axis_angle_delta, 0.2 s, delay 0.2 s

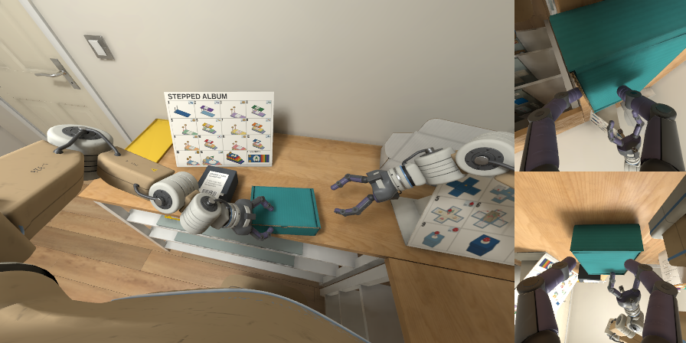R 416 -169 115, -4 67 -74, -100 -6 0, 66, tips 0 -41 146, 0 41 147. L 326 24 72, 39 -61 -69, 91 15 38, 46, tips 0 31 146, 0 -32 146. Base. Head 12 50. Camera 96 15 574, 63 13 -77, 21 -98 0

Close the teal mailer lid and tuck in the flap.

right position: 0.0 0.0 0.0; gripper: 6.6; thumb: 0.0 -0.1 0.0; index: 0.0 0.0 0.0
left position: 3.3 0.0 0.0; rotation: -0.68 -0.11 0.73 0.1; gripper: 4.5; thumb: 0.0 0.1 0.0; index: 0.0 0.1 0.0
base: 0.0 0.0 0.0
